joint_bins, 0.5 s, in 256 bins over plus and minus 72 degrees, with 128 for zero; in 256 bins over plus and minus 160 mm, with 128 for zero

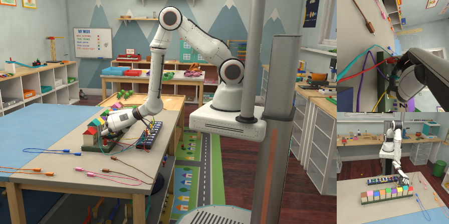R joints -22 45 129 157 66 113, 602 223 801, 67 -18 -72, 41 90 16, 0, tips 24 51 154, 26 80 157, 9 64 89, -15 61 79, -31 59 72. Torso joints 576. Base. Camera -274 1303 1338, 43 -86 -28, -89 -45 2

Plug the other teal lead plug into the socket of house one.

128 129 127 128 128 128 0 128 128 128 128 128 128 128 128 128 128 128 128 128 128 128 128 128 128 128
